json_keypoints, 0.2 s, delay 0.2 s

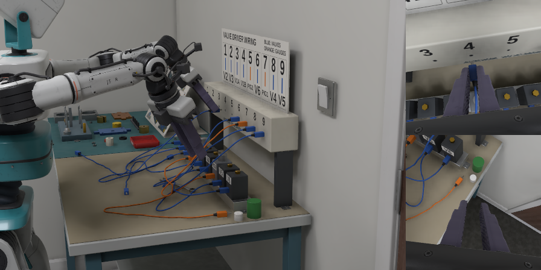R 512 -372 220, 44 24 -86, 49 -87 0, 23. L 662 156 222, 60 5 -80, 9 -100 0, 13. Base. Camera 264 -1794 626, 18 95 -24, 98 -19 -2
{"right": {"points": [459.2, -401.3, 323.9, 501.5, -353.2, 220.2, 522.4, -390.7, 220.2]}, "left": {"points": [590.0, 149.2, 317.8, 663.6, 139.3, 222.1, 660.6, 172.0, 222.0]}, "base": [0.0, 0.0, 0.000]}

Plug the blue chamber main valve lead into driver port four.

{"right": {"points": [458.9, -401.3, 323.8, 501.2, -353.2, 220.1, 522.1, -390.7, 220.2]}, "left": {"points": [593.2, 150.3, 315.0, 666.7, 146.8, 219.7, 664.9, 166.7, 219.7]}, "base": [0.1, 0.0, 0.000]}
